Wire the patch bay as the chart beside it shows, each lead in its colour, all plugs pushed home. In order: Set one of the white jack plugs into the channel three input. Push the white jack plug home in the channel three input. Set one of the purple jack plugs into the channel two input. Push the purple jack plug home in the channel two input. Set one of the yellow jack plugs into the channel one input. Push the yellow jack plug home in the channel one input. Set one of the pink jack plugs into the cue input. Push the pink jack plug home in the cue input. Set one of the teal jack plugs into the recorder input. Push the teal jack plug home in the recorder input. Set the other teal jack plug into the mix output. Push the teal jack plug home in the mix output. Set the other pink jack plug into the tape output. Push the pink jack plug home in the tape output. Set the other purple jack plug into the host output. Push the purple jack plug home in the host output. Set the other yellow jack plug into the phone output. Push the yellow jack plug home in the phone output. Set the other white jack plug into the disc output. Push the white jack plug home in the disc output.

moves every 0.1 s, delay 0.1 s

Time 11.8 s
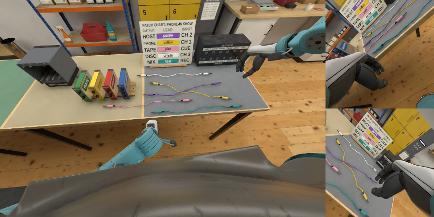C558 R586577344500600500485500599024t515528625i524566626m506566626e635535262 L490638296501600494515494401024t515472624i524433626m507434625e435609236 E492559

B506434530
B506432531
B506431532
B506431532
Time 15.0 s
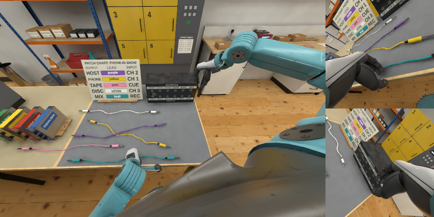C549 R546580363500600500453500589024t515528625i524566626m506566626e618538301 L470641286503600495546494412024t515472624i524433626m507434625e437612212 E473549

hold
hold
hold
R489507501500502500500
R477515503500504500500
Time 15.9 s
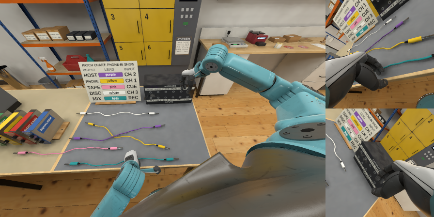C548 R529591365500600499461501592024t515528625i524566626m506566626e605558312 L470641286503600495547494412024t515472624i524433626m507434625e437612211 E472548

R446533506500512500500
R446534506500513500500
R447535506499513500500
R448536506499512500500
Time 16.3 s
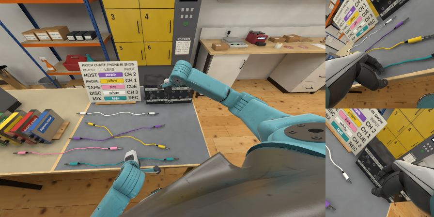C548 R506605368500600497479503598024t515528625i524566626m506566626e581575320 L470641286502600495547494412024t515472624i524433626m507434625e437612211 E472548

R453538506500510500500
R460540505500509500500e457512497
R470539504500508500500
R479537503501506500500
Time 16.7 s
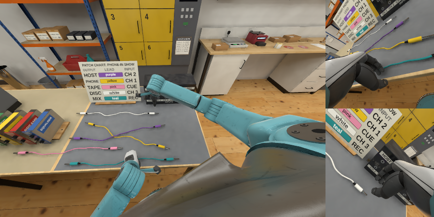C548 R487621370500600496494504600024t515528625i524566626m506566626e558583321 L470641286503600495547494412024t515472624i524433626m507434625e437612211 E472548

R487533502
R493526501
R497515501
R500505501
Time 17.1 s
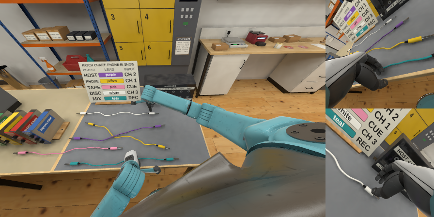C548 R481633371500600496498504600024t515528625i524566626m506566626e549586318 L470641286503600495547494412024t515472624i524433626m507434625e437612211 E472548

hold
hold
R499510496
R497518492499500500500
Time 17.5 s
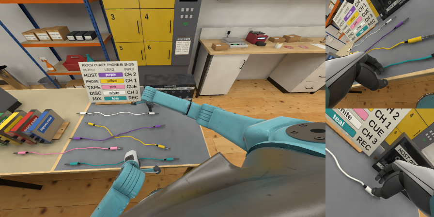C548 R481634371500600497498503600024t515528625i524566626m506566626e549587317 L470641286503600495547494412024t515472624i524433626m507434625e437612211 E472548

R498517493
R499510498
hold
hold
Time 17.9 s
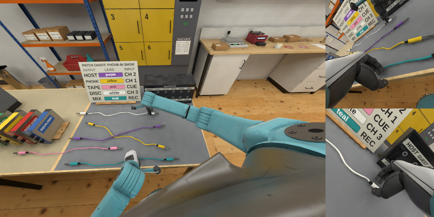C548 R480640369500600496497504600024t515528625i524566626m506566626e548589315 L470641286503600495547494412024t515472624i524433626m507434625e437612211 E472548

hold
R501501500500499500500
R501503500
R500504499501499500500
R500504499
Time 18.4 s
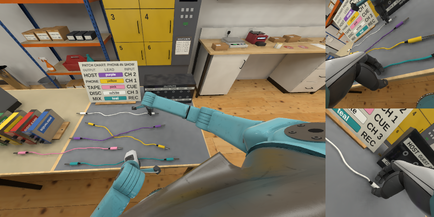C548 R481641369500600496497504600024t515528625i524566626m506566626e549589315 L470641286503600495547494412024t515472624i524433626m507434625e437612211 E472548

R500504500
R500504500
R499504500
R500504500
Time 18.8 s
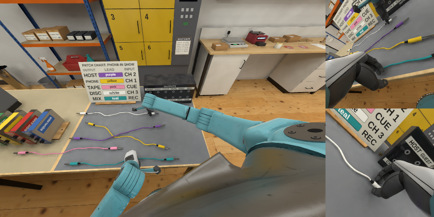C548 R481642368500600497496503600024t515528625i524566626m506566626e549590315 L470641286503600495547494412024t515472624i524433626m507434625e437612211 E472548

R500504500
R500500500
hold
hold
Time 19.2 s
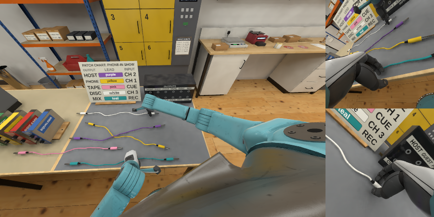C548 R480643369500600497496503600024t515528625i524566626m506566625e548590315 L470641286503600495547494412024t515472624i524433626m507434625e437612211 E472548

hold
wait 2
R500501500499501500500
Rt500504500i500497500m500497500
Rt500506500i500494500m500495500
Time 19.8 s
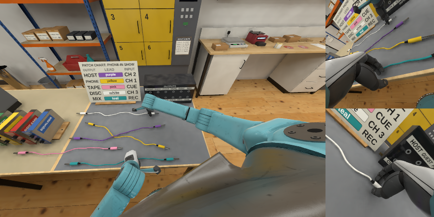C548 R480643369500600496497504600024t515528625i524566626m506566626e548590315 L470641286503600495547494412024t515472624i524433626m507434625e437612211 E472548

Rt500506500m500494500
Rt500506500i500494500m500494500
Rt500505500i500494500m500494500
Rt500501500i500494500m500499500
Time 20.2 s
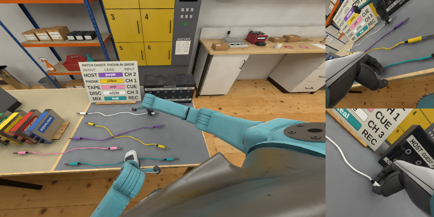C548 R480643369500600496497504600012t515533625i524561626m506560626e548590315 L470641286503600495547494412024t515472624i524433626m507434625e437612211 E472548

Rt500506498i499496498m500497498
Rt501517494i498493497m500493496
Rt503526489i498490495m500489494
Rt503527488i498488495m499488494
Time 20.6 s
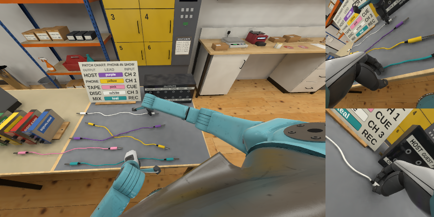C548 R480643369500600496497504600009t515534625i524558626m506558625e548590315 L470641286503600495547494412024t515472624i524433626m507434625e437612211 E472548

R500500500t503526489i498487495m499487494
R500492500
R500483499500499500500
R502477498500494500500
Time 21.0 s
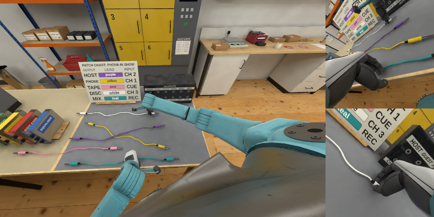C548 R480643368500600496497504600008t515536624i524559625m506558625e548590315 L470641286503600495547494412024t515472624i524433626m507434625e437612211 E472548

R503477497500487500500
R504478497501483500500
R505480496501482500500
R506483495500481500500
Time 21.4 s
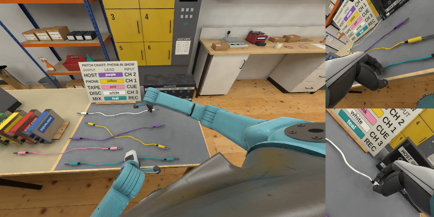C548 R482632367501600497481503598008t515536624i524558625m507558625e554587317 L470641286503600495547494412024t515472624i524433626m507434625e437612211 E472548

R506484495500481500500
R508486495500481499500
R509487496500481500500
R511489497500481500500
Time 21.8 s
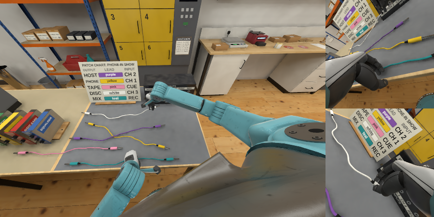C548 R485625365502600498454503589008t515536624i524558625m507558625e563584319 L470641286503600495547494412024t515472624i524433626m507434625e437612211 E472548

R513492498501481500500e524487504
R514494499501481500500
R515495499500481500500
R516497499500481500500
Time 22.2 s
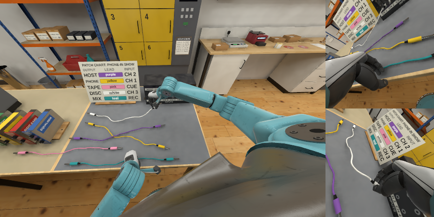C548 R490621364503600500431502572008t515536624i524558625m507558625e573579321 L470641286503600495547494412024t515472624i524433626m507434625e437612211 E472548

R516498500500481500500
R516500501500481500500
R516501503500481501500
R516502504501481501500
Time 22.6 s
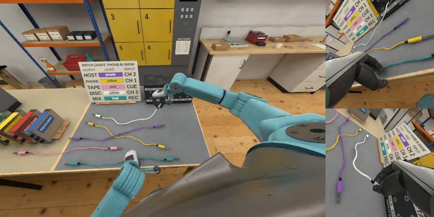C548 R497620364503600502413502550008t515536624i524558625m507558625e581574320 L470641286503600495547494412024t515472624i524433626m507434625e437612211 E472548

R516503505501482500500
R515505507500481500500
R513507510500481500500
R510510513501481500500
